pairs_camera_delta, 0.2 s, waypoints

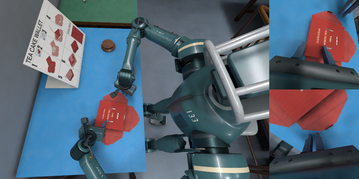R -55 21 822, -7 38 92, -87 -47 13, 11. L -186 173 736, 11 -29 95, 99 12 -7, 50. Base. Camera 798, 7 -39 -92

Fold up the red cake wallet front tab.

R: position x=+21 y=+14 z=-4 rotation rx=-0.5 ry=+4.2 rz=+8.7 | L: position x=+1 y=+5 z=+10 rotation rx=-0.8 ry=-0.6 rz=+0.4 grip=-2
